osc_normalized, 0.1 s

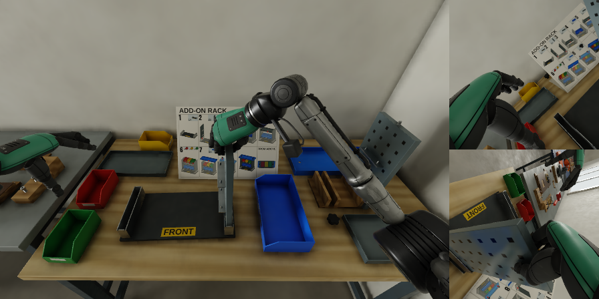R 492 -8 307, 46 4 -89, -19 98 -5, 11, tips 14 32 124, 18 59 125, 3 57 125, -13 55 122, -27 54 108. L 421 344 314, 36 -11 -93, -88 29 -38, 96, tips 15 12 123, 21 -106 124, 4 -106 125, -13 -107 122, -28 -104 102. Base. Head 0 38. Camera 99 0 633, 77 0 -64, 0 -100 0

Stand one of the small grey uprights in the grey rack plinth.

[0.010, 0.001, -0.013, 0.000, 0.008, 0.000, 1.00, 0.000, 0.000, 0.000, 0.000, 0.000, 0.000, 0.000, 0.000, 0.000, 0.000, 0.000, 0.000, 0.000, 0.000, 0.000, 0.000, 0.000, 0.000, 0.000, 0.000, 0.000, -1.00, 0.000, 0.000, 0.000, 0.000, 0.000, 0.000, 0.000, 0.000, 0.000, 0.000, 0.000, 0.000, 0.000, 0.000, 0.000, 0.000, 0.000, 0.000, 0.000, 0.000]
